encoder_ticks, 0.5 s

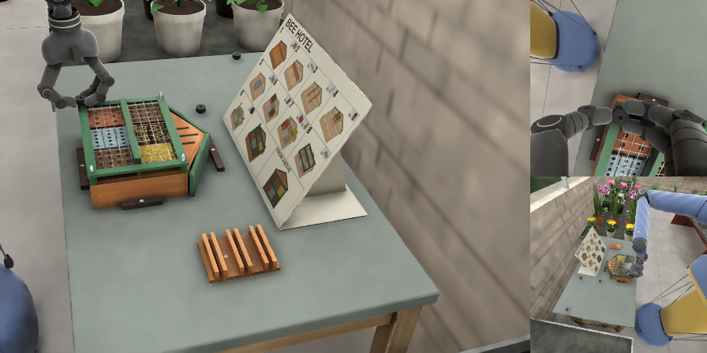R joints 80 52 -113 134 -70 -28 164, 467 -246 90, 4 1 -100, 100 8 5, 12, tips 0 -19 158, 15 15 160, -15 16 160. Torso joints 906. Base. Camera 281 -1409 754, 40 69 -60, 89 -45 7
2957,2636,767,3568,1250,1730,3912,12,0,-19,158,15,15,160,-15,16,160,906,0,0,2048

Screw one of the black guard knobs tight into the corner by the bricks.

2969,2647,753,3565,1278,1748,3397,27,0,-25,158,15,25,160,-15,25,160,906,0,0,2048
